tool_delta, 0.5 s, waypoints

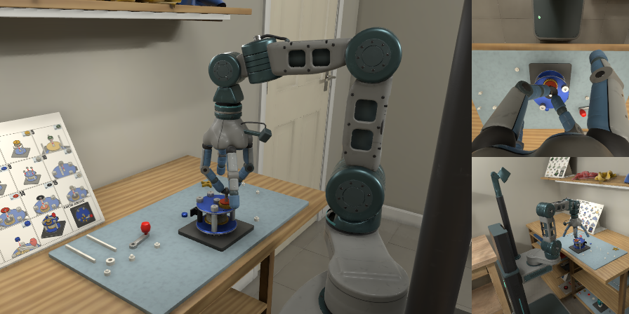R -11 367 877, 0 100 -1, -98 0 -18, 10, tips 0 -14 158, 100 0 155, 0 16 158, -97 0 156. Base. Camera 507, 1 32 95, 100 -2 0

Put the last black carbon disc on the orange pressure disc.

R500500506500500500490t500510495i500500500m500485492r499500500 B500500500
